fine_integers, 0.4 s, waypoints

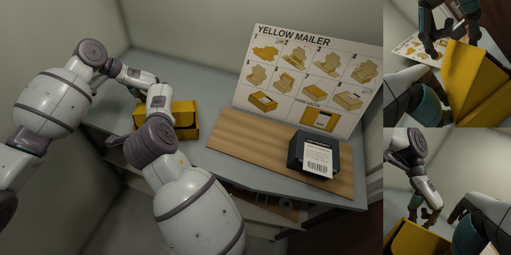R 740 -28 995, 52 3 -86, 85 6 52, 50, tips 22 8 153, 22 104 154, 9 54 91. L 833 47 919, 19 -14 -97, -12 98 -16, 2, tips 21 -42 153, 24 -74 155, 9 -55 93. Base. Camera 337 -177 1463, 58 9 -81, 14 -99 -1
73985,-2751,99457,18506,19890,5502,5014,2174,836,15298,2214,10365,15443,861,5414,9063,83258,4709,91932,-2023,29436,-2250,199,2133,-4210,15313,2373,-7439,15525,869,-5458,9280,0,0,0

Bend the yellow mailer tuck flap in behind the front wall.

74985,-2671,98196,19658,21132,3630,3370,2178,1409,15314,2232,10149,15444,861,5413,8542,83184,4664,91852,-1962,29438,-2240,238,2207,-4255,15334,2368,-7398,15512,868,-5388,9221,-11,2,2
